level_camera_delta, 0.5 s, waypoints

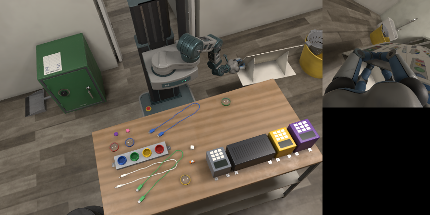R 424 1683 1398, 77 39 51, 62 -24 -74, 4, tips 0 -10 156, 9 0 157, 0 13 156, -11 0 155. Base. Camera 2186, -10 84 53, 99 12 0

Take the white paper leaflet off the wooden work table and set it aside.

R501620499500500498496t503524484i456497457m507464470r526496484 B500500500
